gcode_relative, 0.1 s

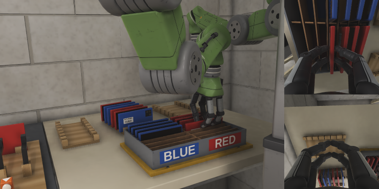R 472 -334 171, 0 0 -100, -98 22 0, 0, tips 18 -8 144, 18 4 144, -18 6 144, -18 -6 144. L 227 -78 72, 14 -3 -99, 96 -23 14, 13, tips 19 14 146, 18 -14 146, -18 -14 146, -18 15 146. Base. Camera -255 531 317, 78 -59 -20, -61 -79 -4

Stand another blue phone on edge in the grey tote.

T2 G91 G1 X1.0 Y0.0 Z1.0 A0.0 B0.0 C0.0 S13.2
